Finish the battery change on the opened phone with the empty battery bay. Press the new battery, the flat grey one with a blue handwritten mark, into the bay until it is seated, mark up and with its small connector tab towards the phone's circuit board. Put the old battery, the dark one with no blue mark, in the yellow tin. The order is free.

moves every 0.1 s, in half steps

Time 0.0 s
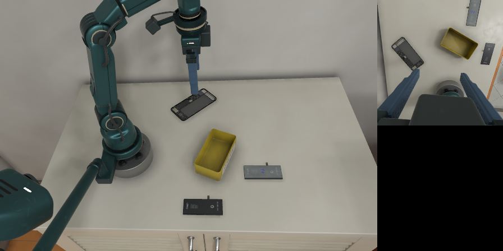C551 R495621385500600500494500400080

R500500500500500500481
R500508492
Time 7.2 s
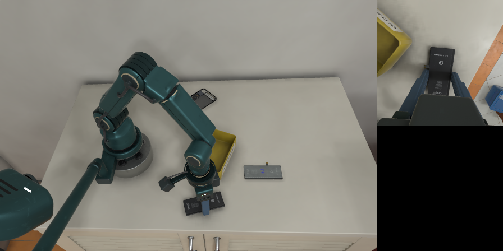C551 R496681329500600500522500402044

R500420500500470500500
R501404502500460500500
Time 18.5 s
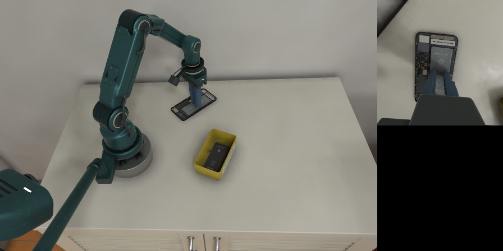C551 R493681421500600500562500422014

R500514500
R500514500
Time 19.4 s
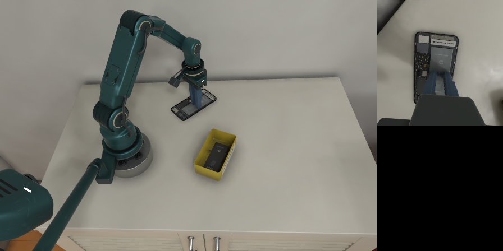C551 R493682421500600500562500422014

R500448500
R500420500500500500540
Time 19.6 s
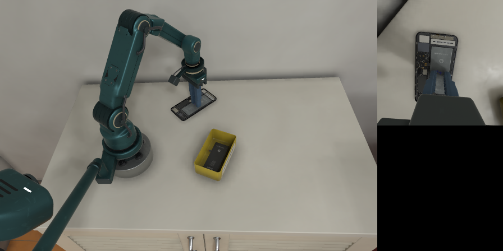C551 R493681421500600500562500422014

R500410500500500500540
R500416500500500500540
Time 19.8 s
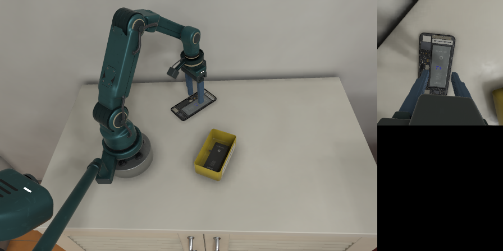C551 R493672421500600500562500422054

R500434500500500500526
R500454500
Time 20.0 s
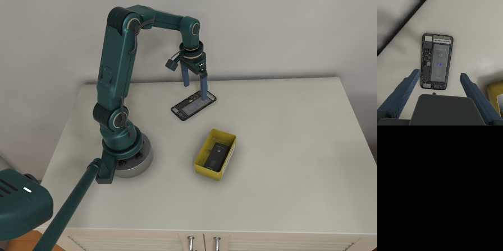C551 R493666421500600500562500422080

R498474499
hold
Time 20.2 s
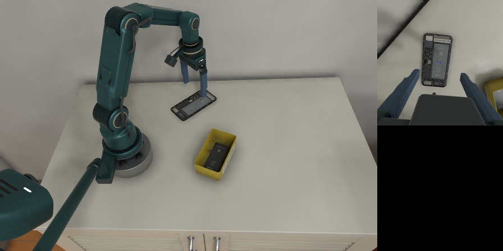C551 R493663421500600500562500422080

hold
hold
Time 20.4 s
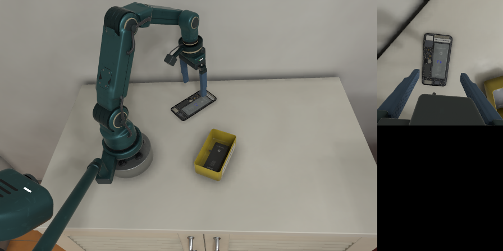C551 R493662421500600500562500422080

hold
hold
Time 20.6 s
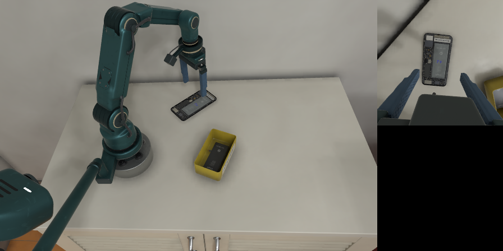C551 R493662421500600500562500422080

hold
hold
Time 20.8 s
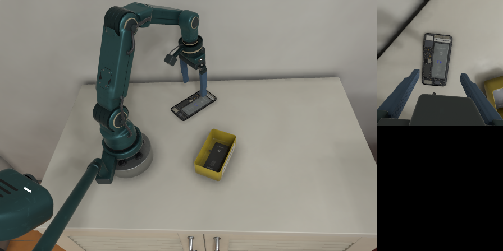C551 R493662421500600500562500422080

hold
hold
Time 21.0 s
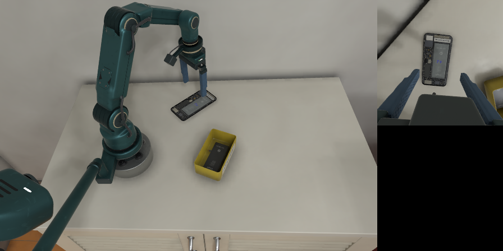C551 R493662421500600500562500422080

done
